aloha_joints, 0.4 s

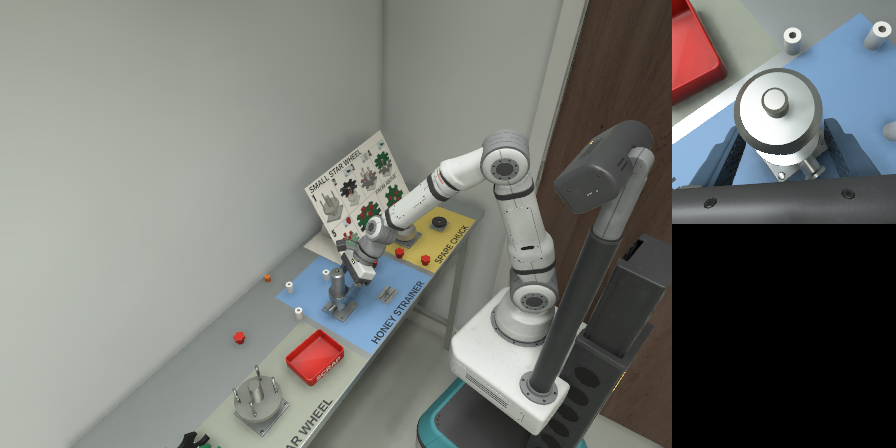R joints -32 15 125 62 22 89, 450 332 927, 21 53 -82, 93 -37 0, 69. Torso joints 420. Base. Camera -219 884 1912, 59 -49 -65, -67 -74 -6
[-0.559, 0.253, 2.186, 1.080, 0.389, 1.552, 0.63, 0.420, 0.000, 0.000, 0.000]

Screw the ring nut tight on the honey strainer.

[-0.452, 0.462, 1.847, 0.730, 1.020, 1.053, 0.63, 0.420, 0.000, 0.000, 0.000]
